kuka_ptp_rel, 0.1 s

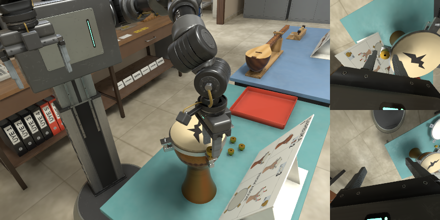R joints 136 25 -95 129 -72 41 -161, 359 -143 545, 0 0 -100, 0 100 0, 110. L joints 105 1 -133 55 -61 36 -143, 665 143 324, 0 0 -100, -94 35 0, 44. Torso joints 803. Base. Camera 989 -207 780, -69 45 -57, 60 79 -10

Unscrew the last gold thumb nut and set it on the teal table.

L: PTP_REL {A1 -0.62, A2 -0.02, A3 0.00, A4 -0.15, A5 0.30, A6 -0.46, A7 0.34}
L: GRIP(20.9)
